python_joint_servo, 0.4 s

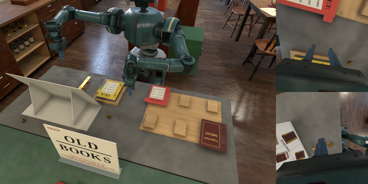R joints 114 63 -106 93 -79 95 -70, 467 -370 173, -1 0 -100, -99 -14 1, 0. L joints 80 34 -81 101 82 -95 -15, 454 118 65, 0 0 -100, 99 15 0, 44. Torso joints 341. Base. Camera 1203 509 820, -67 -31 -67, -42 91 1
right.servo_j([1.994, 1.097, -1.855, 1.615, -1.372, 1.663, -1.216])
right.gripper.move(0.000)
left.servo_j([1.397, 0.588, -1.409, 1.765, 1.440, -1.661, -0.258])
left.gripper.move(0.044)
torso.move(0.341)
base.move(0.000, 0.000, 0.000)

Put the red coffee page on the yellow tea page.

right.servo_j([1.993, 1.097, -1.856, 1.614, -1.373, 1.663, -1.217])
left.servo_j([1.348, 0.823, -1.385, 1.879, 1.439, -1.630, -0.378])
